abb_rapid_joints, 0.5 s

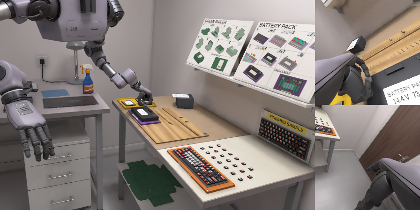R joints -31 73 116 35 -38 43, 418 -479 215, 0 0 -100, 100 0 0, 96, tips 15 -12 123, 26 105 124, 5 106 125, -16 106 122, -40 102 103. L joints -52 14 115 -35 -60 97, 137 418 58, 2 2 -100, -36 -93 -3, 2, tips 15 -34 108, 22 -57 110, 5 -45 65, -12 -43 57, -28 -40 52. Torso joints 636. Base. Camera 1080 -854 593, -53 79 -32, 82 57 6
T_ROB_R: MoveAbsJ [-31.0,73.1,116.1,35.4,-38.4,42.8], vmax, fine, tool0;
T_ROB_R: g_MoveTo 96.0;
T_ROB_R: Set_thumb [15.0,-12.1,123.1];
T_ROB_R: Set_index [25.9,105.4,124.4];
T_ROB_R: Set_middle [5.0,106.3,125.3];
T_ROB_R: Set_ring [-16.1,106.2,121.7];
T_ROB_R: Set_little [-39.7,102.0,103.2];
T_ROB_L: MoveAbsJ [-51.7,13.6,115.4,-34.6,-60.3,97.3], vmax, fine, tool0;
T_ROB_L: g_MoveTo 2.0;
T_ROB_L: Set_thumb [15.0,-33.6,108.4];
T_ROB_L: Set_index [21.7,-56.7,109.6];
T_ROB_L: Set_middle [5.0,-44.5,64.8];
T_ROB_L: Set_ring [-11.7,-42.7,56.9];
T_ROB_L: Set_little [-27.6,-39.5,51.7];
Set_torso [635.7];
Set_base [0.0,0.0,0.0];

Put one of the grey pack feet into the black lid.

T_ROB_R: MoveAbsJ [-30.8,73.0,116.2,35.4,-38.5,42.6], vmax, fine, tool0;
T_ROB_R: Set_thumb [15.0,-12.0,123.1];
T_ROB_L: MoveAbsJ [-51.1,14.6,114.2,-32.4,-59.1,98.1], vmax, fine, tool0;
T_ROB_L: g_MoveTo 0.0;
T_ROB_L: Set_thumb [15.6,-37.5,106.1];
T_ROB_L: Set_index [21.7,-51.9,106.9];
T_ROB_L: Set_middle [5.0,-44.6,64.8];
T_ROB_L: Set_ring [-11.6,-42.7,56.8];
T_ROB_L: Set_little [-27.4,-39.6,51.7];
